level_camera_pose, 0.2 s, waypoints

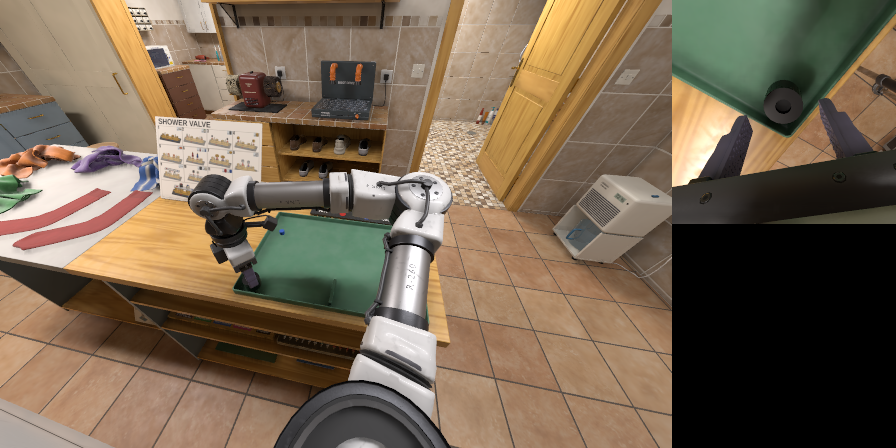R -219 457 334, 0 100 1, 59 1 -81, 66. Base. Camera 1380, 0 67 74, 100 0 0
R445614333500600501559501419066 B500500500

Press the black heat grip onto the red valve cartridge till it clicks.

R445616333500600501558501419046
